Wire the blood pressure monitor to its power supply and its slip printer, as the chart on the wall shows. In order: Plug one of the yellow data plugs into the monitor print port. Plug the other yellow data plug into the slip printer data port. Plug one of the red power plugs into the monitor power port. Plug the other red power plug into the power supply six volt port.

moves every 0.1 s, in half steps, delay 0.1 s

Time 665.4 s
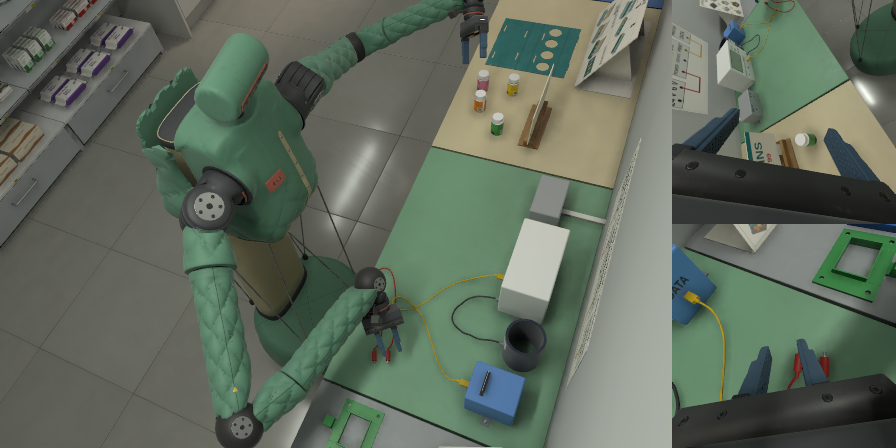C556 R477899399517574435403501476034e385850339 L560842620493563423464571561110e456867685

R457504522501526501500e574410487
R450504523501530501500e581402492
R453502520501528501500e568420499
R466502513501520501500e547450502
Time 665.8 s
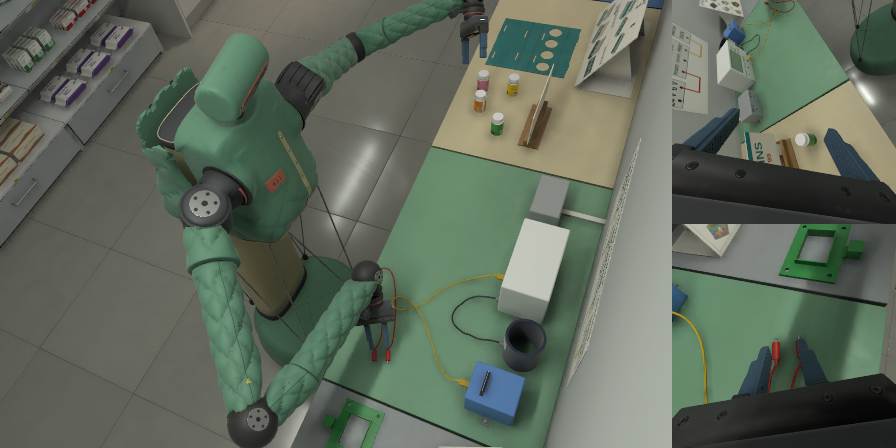C556 R468901404504574433400501495034e398834337 L560842620493563423464571561110e456867685

R477500508500512500500e530474505
hold
hold
R499498499501500501500
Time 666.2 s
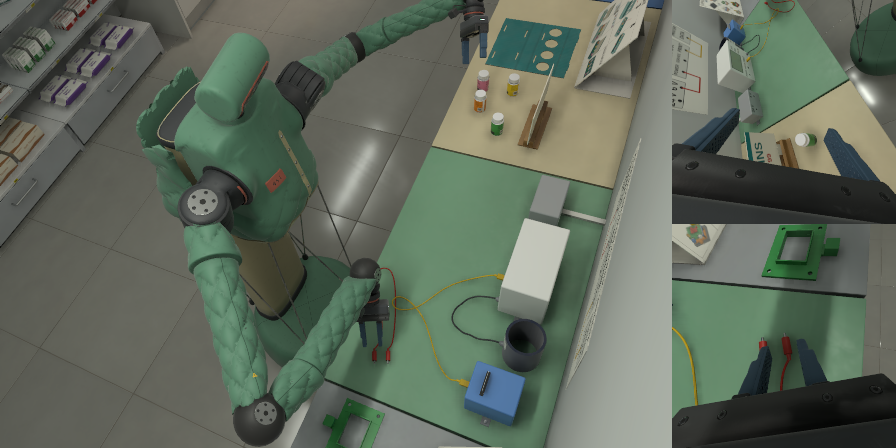C556 R464901405499574433400501502034e404827337 L560841620493563423464571561110e455867685

hold
hold
hold
R497500500
hold
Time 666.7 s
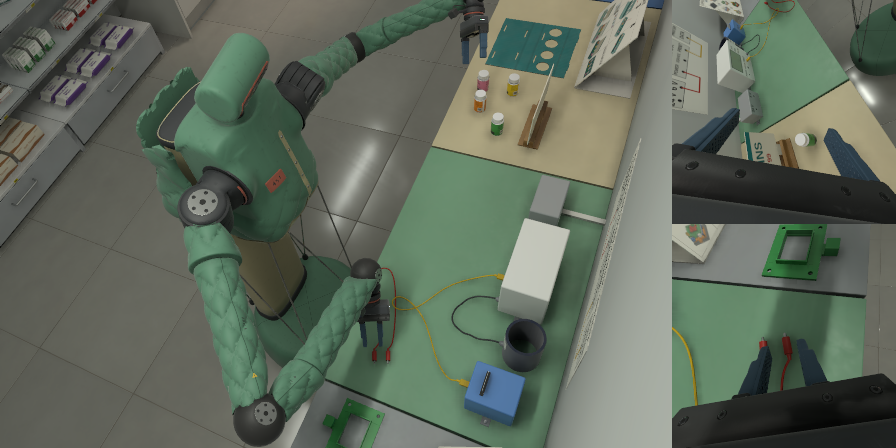C556 R464901405499574433400500502034e404827337 L560842620493563423464571561110e455867685

R497500500
hold
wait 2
R497508494
R496520487
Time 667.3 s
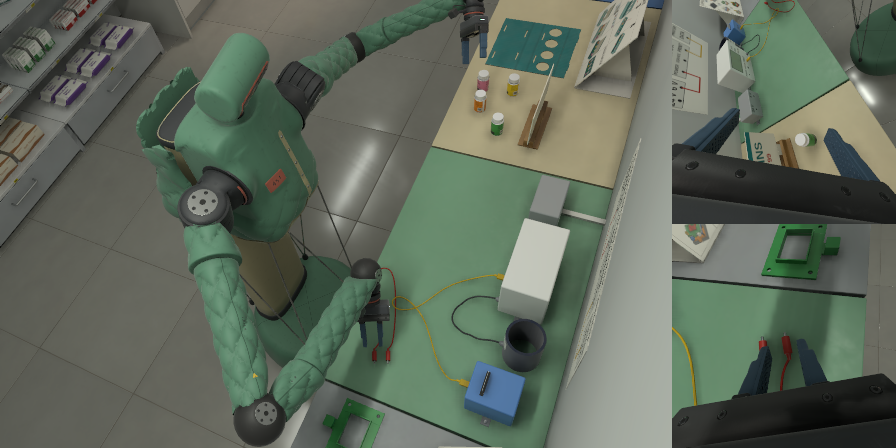C556 R464902405499574433400500502034e404828337 L560842620493563423464571561110e456867685

R496534482
R496538479
R496534484
R496526490
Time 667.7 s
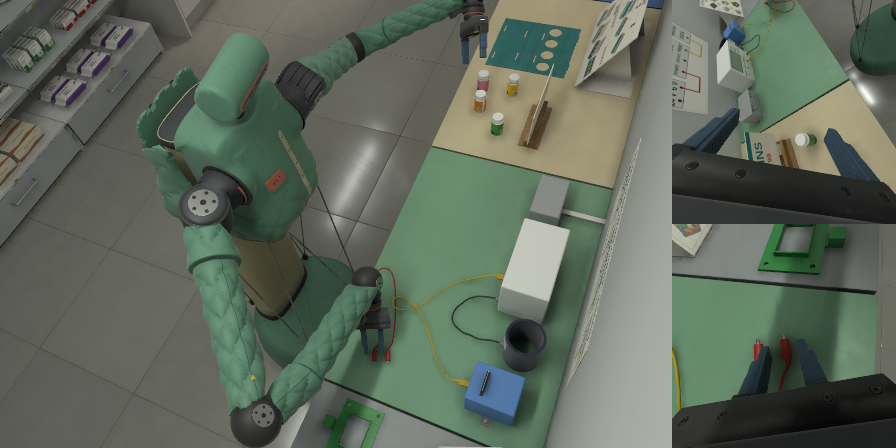C556 R464908402498574433400500502034e401830337 L560841620493563423464571561110e456867685

R497516497
R497508497
Re508494500
hold
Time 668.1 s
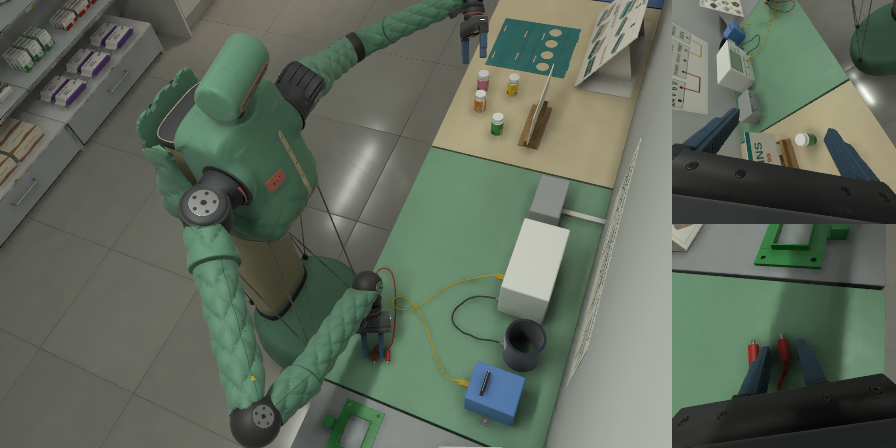C556 R464912401499574433400500502034e400831337 L560842620493563423464571561110e456867685

R499498499
R499498499500500500466
hold
R497498500
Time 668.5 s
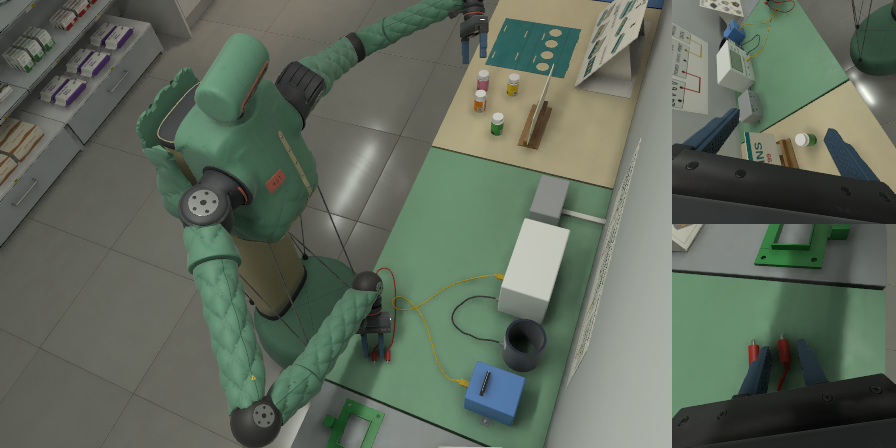C556 R464912401499574433400500502023e401830337 L560841620493563423464571561110e456867685

hold
hold
hold
R497486500
R500470500
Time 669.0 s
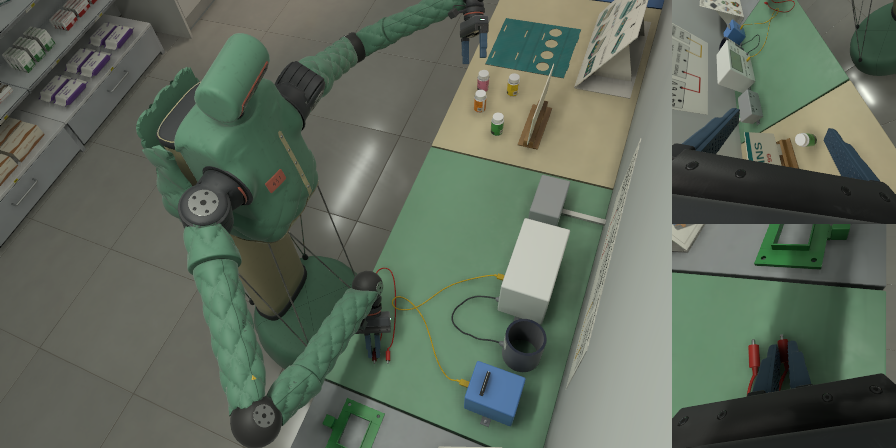C556 R464912401499574433400500502012e401830337 L560842620493563423464571561110e456867685

R508456506500498500500
R519452517500492500500e532474505
R543462536500484500500e573458516
R564476552500478500500e598460528
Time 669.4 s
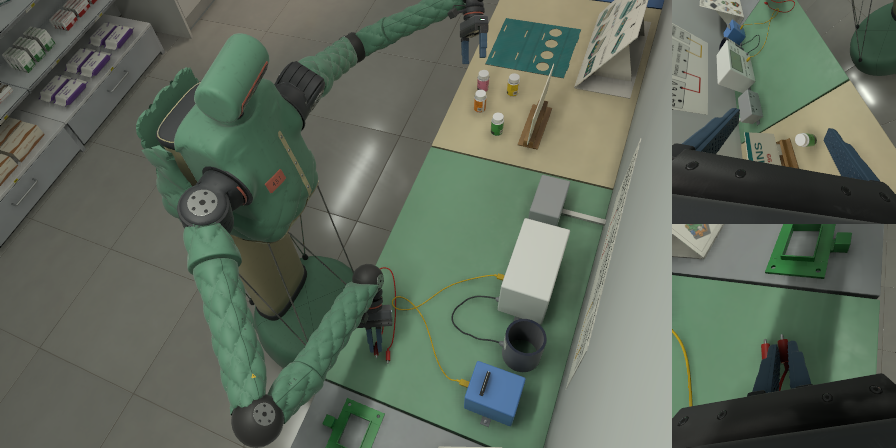C556 R467903403501574433400500498012e403827336 L560841620493563423464571561110e456867685

R582488565500474500500e611476541
R588494571501472499500e602494546
R590496574501470499500e601496550
R590496577501468499500e608476557
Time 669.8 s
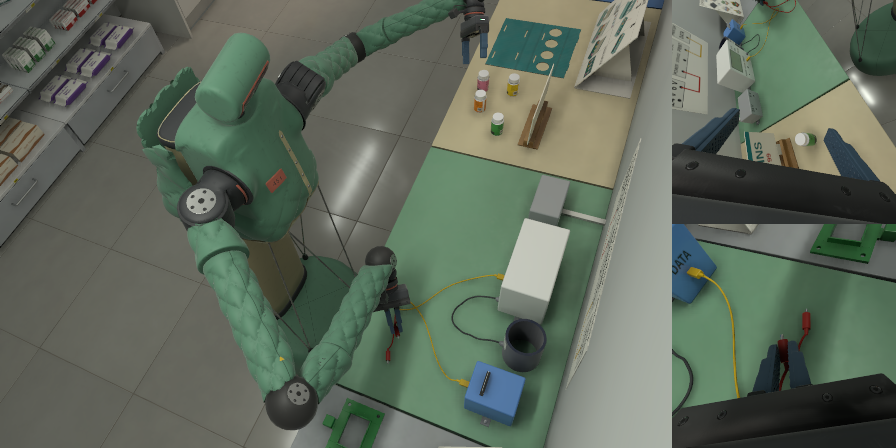C556 R484902417513574434402500480012e423822343 L561842620493563423464571561110e456867685

R592496576501468499500e612456565
R593496577501468499500e603458564
R592496576500468500500e586480561
R590496577500468500500e578490561
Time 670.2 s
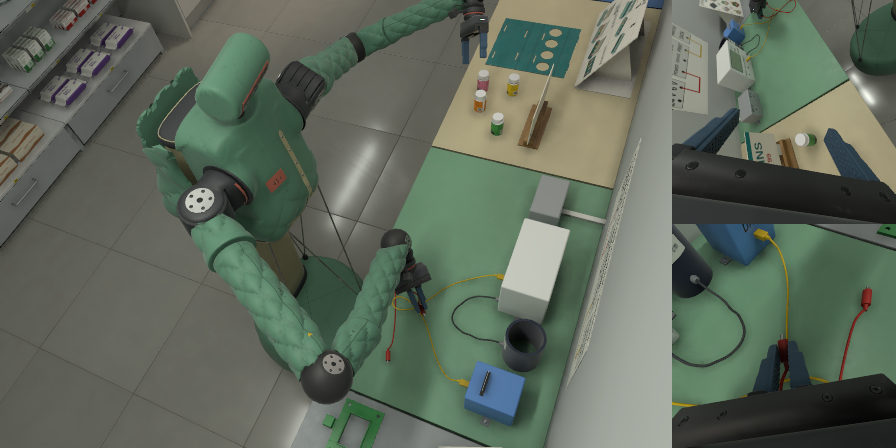C556 R504901432527574439409500459012e444815355 L560842620493563423464571561110e455867685

R592496578501468499500e572492561
R589496575501470499500e567492561
R590496577501468499500e564494564
R592494578501468499500e559494562
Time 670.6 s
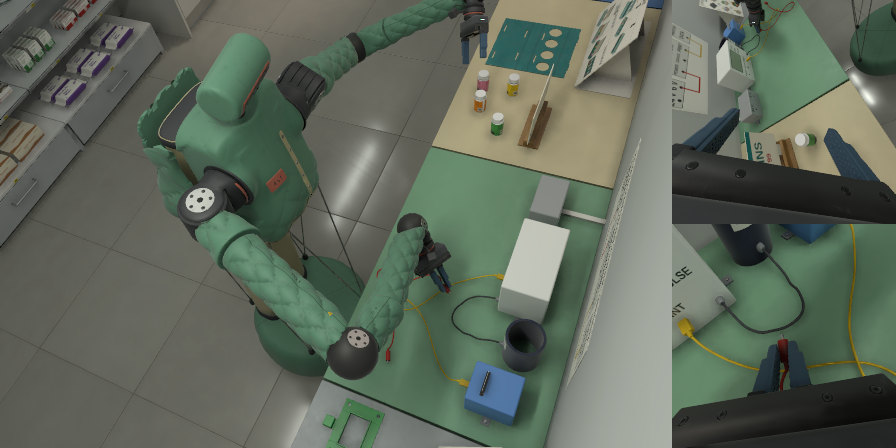C556 R523901448540574446420500440012e459813367 L560841620493563423464571561110e456868685

R590494580501468499500e557492562
R589496578501470499500e555496566
R592494578501468499500e551498565
R587496577500468500500e548498565
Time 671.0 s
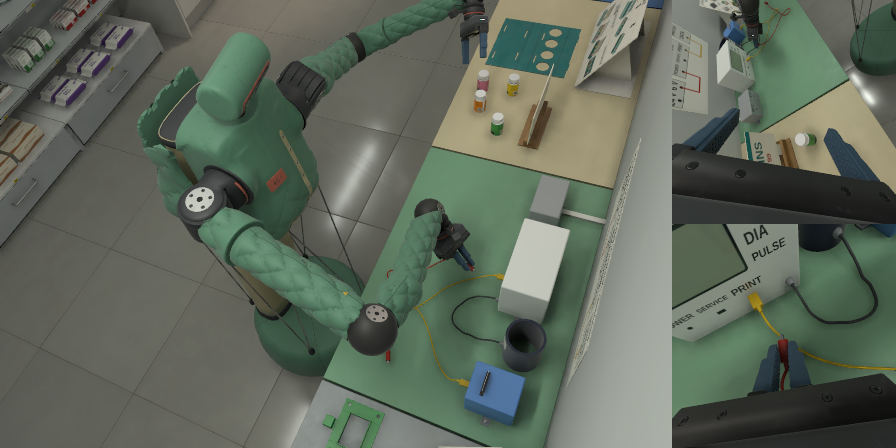C556 R542901465551574456435500424012e470810379 L560841620493563423464571561110e455867685

R585496574501470499500e544504563
R583496570501472499500e540500559
R574500554501476499500
R559502535501482499500
